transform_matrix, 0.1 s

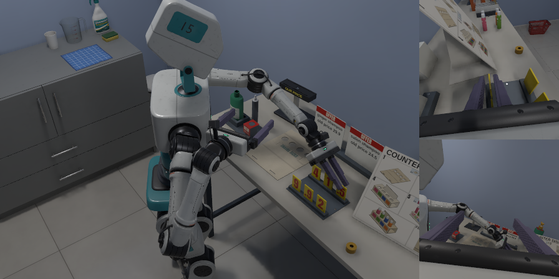R 270 -250 480, 59 81 -7, 81 -59 4, 128. L 640 -183 84, 42 -70 -57, -85 -52 0, 22. Base. Camera 115 -1384 1323, 1 78 -63, 100 -5 -4
right matrix: 0.009 0.810 0.587 0.270 0.080 -0.585 0.807 -0.250 0.997 0.039 -0.070 0.480; gripper: 0.128
left matrix: 0.302 -0.853 0.425 0.640 -0.489 -0.521 -0.699 -0.183 0.818 0.003 -0.575 0.084; gripper: 0.022
base: 0.000 0.000 0.000

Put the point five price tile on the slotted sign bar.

right matrix: 0.009 0.810 0.587 0.270 0.080 -0.585 0.807 -0.250 0.997 0.040 -0.070 0.480
left matrix: 0.304 -0.852 0.427 0.641 -0.488 -0.524 -0.698 -0.184 0.818 0.003 -0.575 0.072
